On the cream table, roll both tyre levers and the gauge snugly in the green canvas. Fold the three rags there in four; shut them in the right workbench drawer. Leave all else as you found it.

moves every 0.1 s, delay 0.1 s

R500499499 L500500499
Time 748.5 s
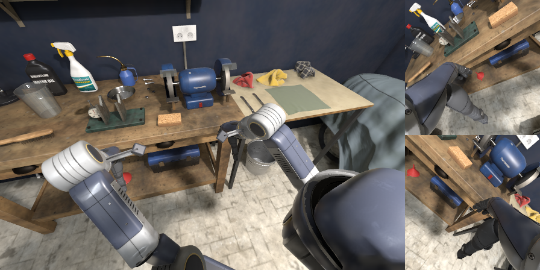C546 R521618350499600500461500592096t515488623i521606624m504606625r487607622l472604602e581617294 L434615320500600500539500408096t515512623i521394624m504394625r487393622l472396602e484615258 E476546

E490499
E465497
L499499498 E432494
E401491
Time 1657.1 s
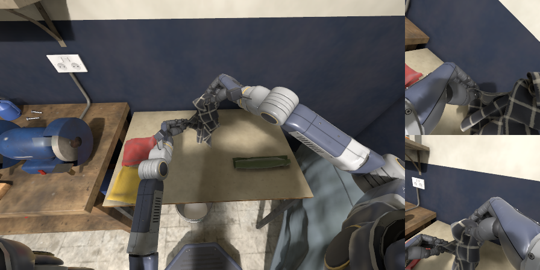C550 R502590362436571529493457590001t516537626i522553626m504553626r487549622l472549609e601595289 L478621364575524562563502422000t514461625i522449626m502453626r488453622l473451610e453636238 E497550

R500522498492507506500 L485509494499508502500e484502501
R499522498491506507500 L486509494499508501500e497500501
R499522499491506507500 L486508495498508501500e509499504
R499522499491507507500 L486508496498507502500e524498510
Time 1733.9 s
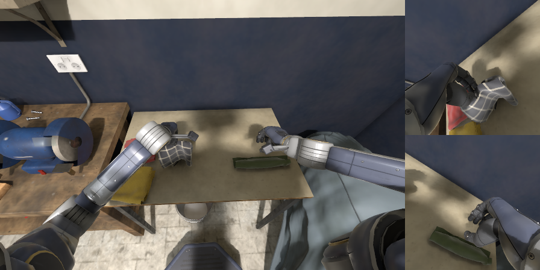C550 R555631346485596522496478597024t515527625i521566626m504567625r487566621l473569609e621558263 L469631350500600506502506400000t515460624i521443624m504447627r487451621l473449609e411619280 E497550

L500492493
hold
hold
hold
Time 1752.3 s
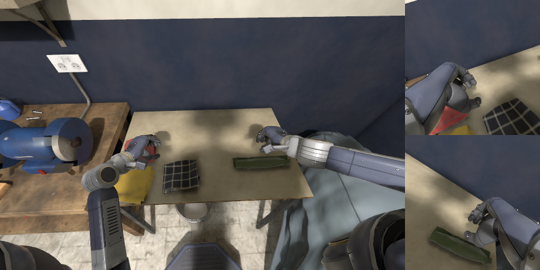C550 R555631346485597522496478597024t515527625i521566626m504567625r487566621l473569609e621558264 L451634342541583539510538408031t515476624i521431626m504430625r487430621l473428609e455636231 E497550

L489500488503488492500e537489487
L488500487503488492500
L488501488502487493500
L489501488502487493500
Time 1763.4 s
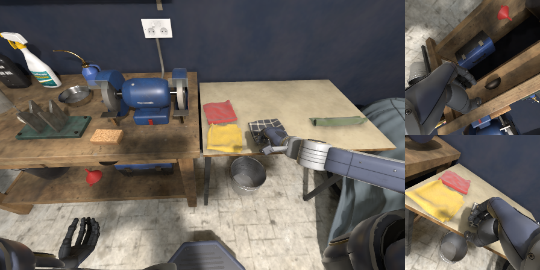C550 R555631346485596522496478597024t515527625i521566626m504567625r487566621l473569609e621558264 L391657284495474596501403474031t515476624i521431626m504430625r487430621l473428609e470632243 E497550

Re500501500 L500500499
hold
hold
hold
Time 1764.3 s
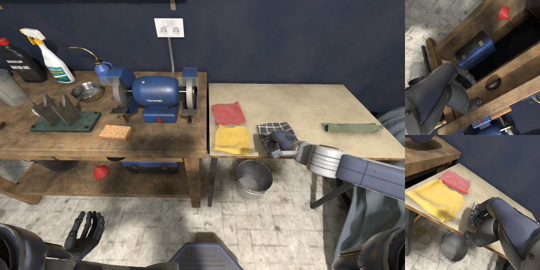C549 R569632337488596523508478597024t515527625i521566626m504567625r487566621l473569609e624559247 L399657297508474596498403474031t515476624i521431626m504430625r487430621l473428609e472632246 E504549

hold
hold
hold
hold
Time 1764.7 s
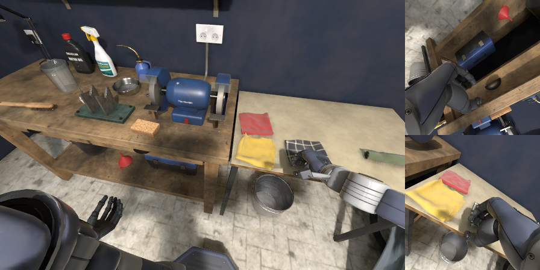C548 R583632326491596525521478595024t515527625i521566626m504567625r487566621l473569609e625559230 L408657310521474594494403475031t515476624i521431626m504430625r487430621l473428609e474633249 E512548

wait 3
Lt508496501i500493500m500498501
Lt533480495i502471499m500483504r500492502l499498500
Lt549461482i504448489m500460502r499477502l496488499
Lt543445465i505442477m500431485r497448493l492472493
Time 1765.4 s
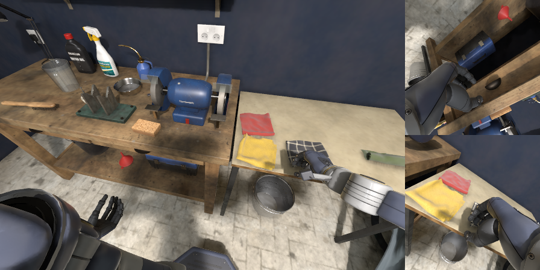C548 R583632326491596525521478595024t515527625i521566626m504567625r487566621l473569609e625559230 L408657310521474594494403475037t547459621i523402625m504412630r487421623l471425609e474633249 E512548

Lt514441456i504459477m501436474r496437478l490459482
Lt490454465i502480485r497455479l492463479
Lt490477481i501492493
Lt494493495i500502501m500498498
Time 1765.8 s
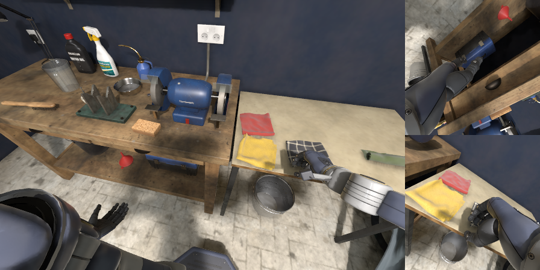C548 R583632326491596525521478595024t515527625i521566626m504567625r487566621l473569609e625559230 L408657310521474594494403475030t562400576i526362602m505350605r483362604l461382591e474633249 E512548

Lt499500501i498521511m500513509r500505504l500500499
Lt502503503i497544511m500539516r502525512l502512508
Lt504505504i497547502m500557508r503547509l505532511
Lt503504503i499534494m500548499r503550499l506542504
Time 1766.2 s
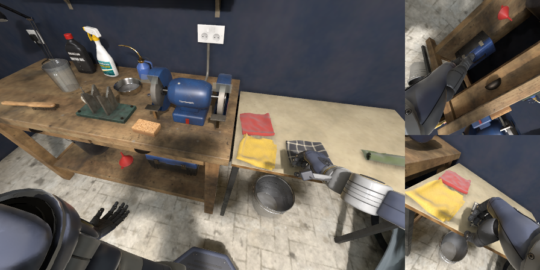C548 R583632326491596525521478595024t515527625i521566626m504567625r487566621l473569609e625559230 L408657310521474594494403475000t561400577i523402613m505387620r485386615l463393596e474633249 E512548

Lt502503502r502535491l505536495
Lt502502500i500507496m500509497l503521493
Lt502502501m500505497
Li499503502m500504501r500503502l499503501
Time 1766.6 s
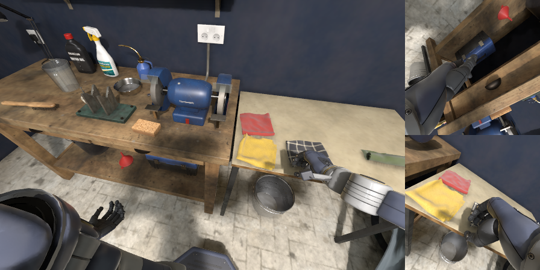C548 R583632326491596525521478595024t515527625i521566626m504567625r487566621l473569609e625559230 L408657310521474594494403475000t564404579i523419605m505414613r487421606l468430592e474633249 E512548

Li500503502m499504502r498504502l497503502
Li501504502m498504502r498504502l498505500
Li501504502m499505501r499504502l499506498
Li501504502m500506500r500504502l500506498
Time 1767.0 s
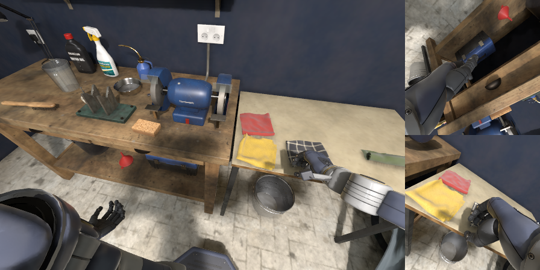C548 R583632326491596525521478595024t515527625i521566626m504567625r487566621l473569609e625559230 L408657310521474594494403475000t564404580i524423608m503419615r485425608l466435592e474633249 E512548

Li500504502m501506500l500506498
Li500504502m500506500r501504501l501505498
Li499504502m500506500r501505501l501505497
Li499504502m500506500r501505500l501505498
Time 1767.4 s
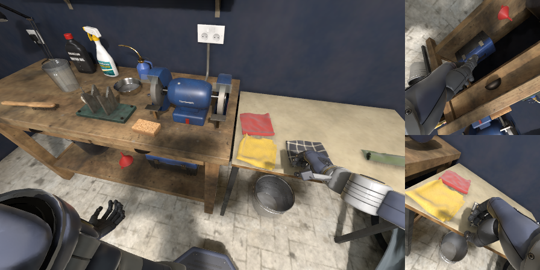C548 R583632326491596525521478595024t515527625i521566626m504567625r487566621l473569609e625559230 L408657310521474594494403475000t564404580i524428611m504427615r486430610l467442589e474633249 E512548

Li500504501m500506499r500505500l501504498
Li500504501m500506499r500506499l502504499
Li500504501m500506499r501505499l502504499
Li499504501m501506499r501505499l501503499
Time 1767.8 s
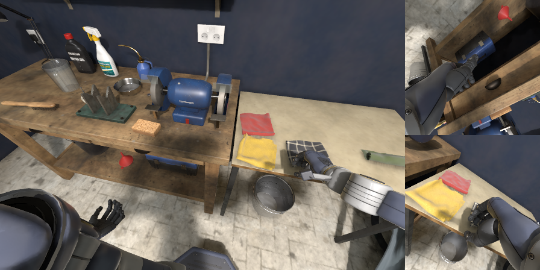C548 R583632326491596525521478595024t515527625i521566626m504567625r487566621l473569609e625559230 L408657310521474594494403475000t564404580i523433613m504435614r486437610l469447587e474633249 E512548

L499500500i499504501m501506498r501505499l501504498
L501502510i499504501m500506498r501505499l501504498
L503505525501501500500i500504501m500506498r501505499
L505507533502501499500i500504501m500505498r501505498l502503499
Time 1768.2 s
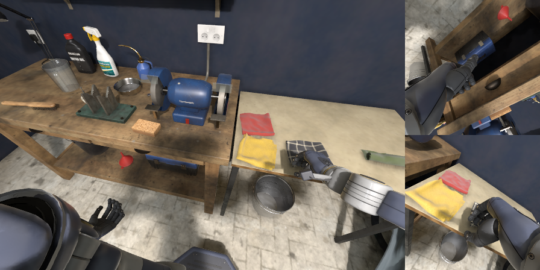C548 R583632327491596525521478595024t515527625i521566626m504567625r487566621l473569609e625559230 L409658313521474594494404474000t564404580i522437614m504441612r487442609l470451585e474633248 E512548

L505507535502501499500i500505500m500505498r500505498l502503499
L505507534i499505499m500505498r500505498l501503498
L505506534501501500500i499506499m500505498r500505498l501503498
L505507535502501500500i499506498m501505498r501505498l500503498
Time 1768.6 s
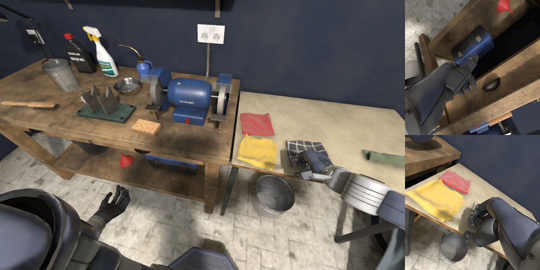C548 R583632326491597525521478595024t515527625i521566626m504567625r487566621l473569609e625559230 L412661328522471593493404472000t564404580i522443614m504448610r488449606l472455584e470634246 E512548

L505507535i500506498m501505498r501505498l501503498
L505507534501500499500i500506498m500505498r501505498l501503498
L505506534501501499500i499505498m500505498r501505498l501503498
L505507534501501500500i499505498m499505497r501505498l501503498
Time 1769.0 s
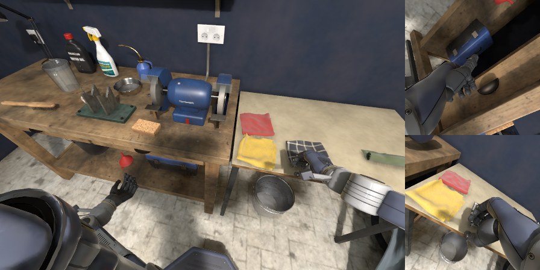C548 R583632326491596525521478595024t515527625i521566626m504567625r487566621l473569609e625559230 L415664346524468592492405469000t564404580i521451611m505454607r489456603l473459581e463636247 E512548

L504507534501500500500i499505497m500505497r501505497l501503498
L505507534501500499500i500505497m500505497r501505497l502503498
L505506534502501499500i500505497m500505497r501505497l502503498
L503505524i500505498m501505497r500505497l502503498
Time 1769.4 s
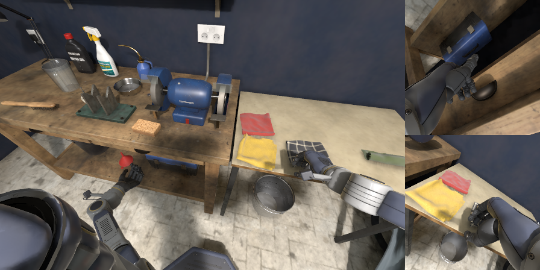C548 R583632326491596525521478595024t515527625i521566626m504567625r487566621l473569609e625559230 L417667359524466591491406467000t564404580i521457608m505460604r490461600l475462579e453637250 E512548

Li499505498r500505497l501503497
L500500500i500505498r500503498l501503497
Li499505497l501503497
Li499505496l501503497
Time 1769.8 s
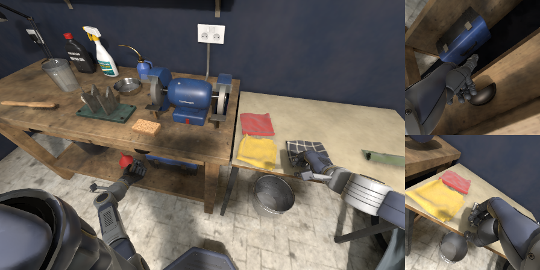C548 R583632326491596525521478595024t515527625i521566626m504567625r487566621l473569609e625559230 L418668364525465591491406467000t564404580i520463606m506464601r490466597l476466575e452638251 E512548

Ll501502497
L499500500
L500502501496499501500
L501505503492497502500
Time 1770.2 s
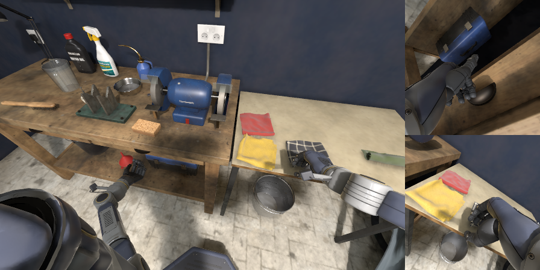C548 R583632326491597525521478595024t515527625i521566626m504567625r487566621l473569609e625559230 L418669364524468592492405469000t564404580i519467602m506464601r490466597l478469572e452638250 E512548

L501506504490496502500
L501507504489495502500
L501507505488495502500
L501507505488495502500
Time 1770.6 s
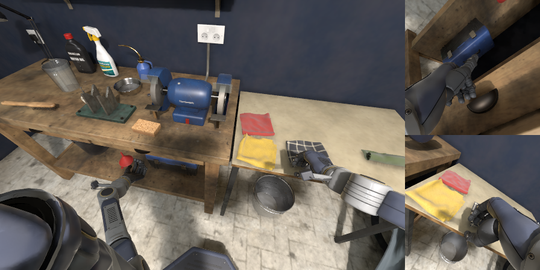C548 R583632326491596525521478595024t515527625i521566626m504567625r487566621l473569609e625559230 L418672366519484597497401485000t564404580i519467602m506464601r490466597l478469572e452638250 E512548

L501504508491496502500
L503501512493497501500
L503499516494498501500
L503499516495498501500
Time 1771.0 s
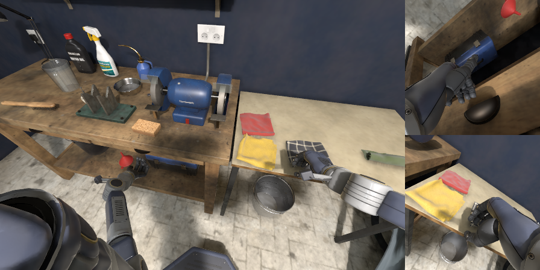C548 R583632326491596525521478595024t515527625i521566626m504567625r487566621l473569609e625559230 L419674372514497599500400497000t564404580i519467602m506464601r490466597l478469572e448638252 E512548

L502500511496498500500
L501500504
hold
hold
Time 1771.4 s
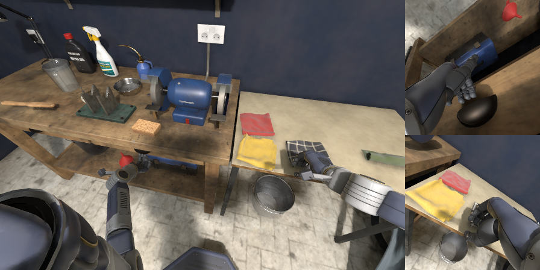C548 R583632326491596525521478595024t515527625i521566626m504567625r487566621l473569609e625559230 L420674375513500599500400500000t564404580i519467602m506464601r490466597l478469572e446638254 E512548

hold
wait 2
L500500501
L500500502
L501500503
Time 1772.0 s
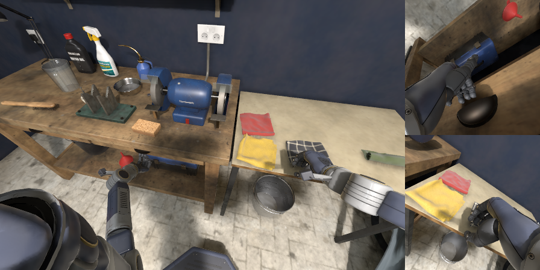C548 R583632326491596525521478595024t515527625i521566626m504567625r487566621l473569609e625559230 L420674375512500599500400500000t564404580i519467602m506464601r490466597l478469572e445638254 E512548

L501500503
L500499503
L500499503
L501499503
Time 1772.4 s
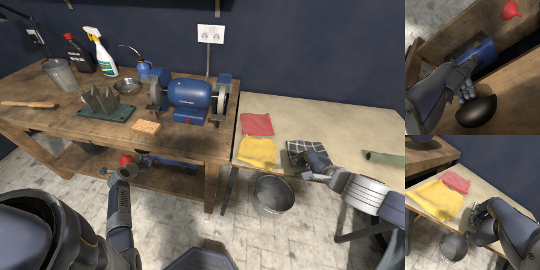C548 R583632326491596525521478595024t515527625i521566626m504567625r487566621l473569609e625559230 L421674377512500599500400500000t564404580i519467602m506464601r490466597l478469572e444638255 E512548

L501500503
L500500502
L500499503m499499500
Lm499499501
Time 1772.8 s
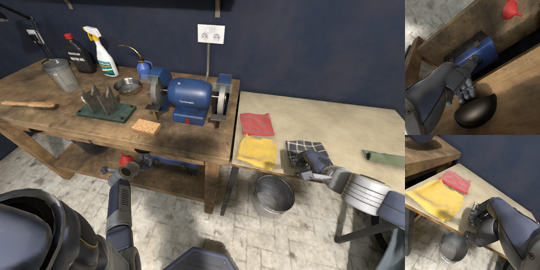C548 R583632326491596525521477595024t515527625i521566626m504567625r487566621l473569609e625559230 L421674378513500599500400500000t564404580i519467602m506465599r490466597l478469572e444638256 E512548

L499499499m499498503
L499499499m500497504
Lm500497504
Lm501497504
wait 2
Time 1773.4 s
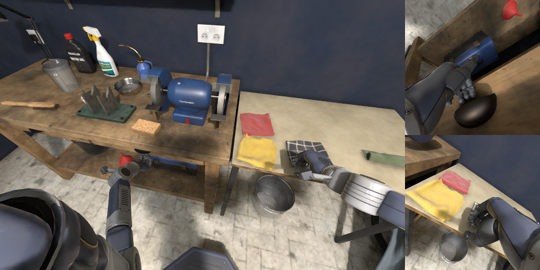C548 R583632326491596525521478595024t515527625i521566626m504567625r487566621l473569609e625560230 L421674378512500599500400500000t564404580i519467602m506464601r490466597l478469572e444638256 E512548

Lm500498502
L500498499m499499502
L499496498m499499501
L499495498m499500499
L498495499m499501497
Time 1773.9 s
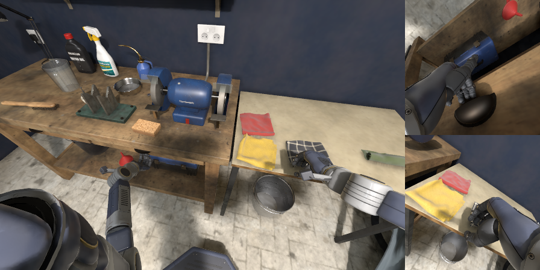C548 R583632326491597525521478595024t515527625i521566626m504567625r487566621l473569609e625559230 L420673377513500599500400500000t564404580i519467602m505463603r490466597l478469572e444638255 E512548

L499495499m500501498
L499495499
L500496499
L499495499
